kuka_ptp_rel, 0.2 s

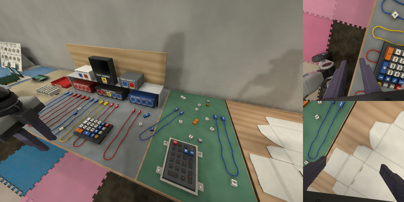R joints 39 118 -32 91 118 -96 -7, 279 -586 239, 8 8 -99, -10 -99 -9, 128. L joints 92 70 -80 114 -85 100 -51, 398 336 126, 0 0 -100, 100 -9 0, 29. Torso joints 297. Base. Head -8 39. Camera 155 -12 477, 77 -11 -63, -14 -99 0

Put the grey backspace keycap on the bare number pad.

R: PTP_REL {A1 4.43, A2 -6.16, A3 -4.60, A4 -4.53, A5 -2.70, A6 1.48, A7 1.30}
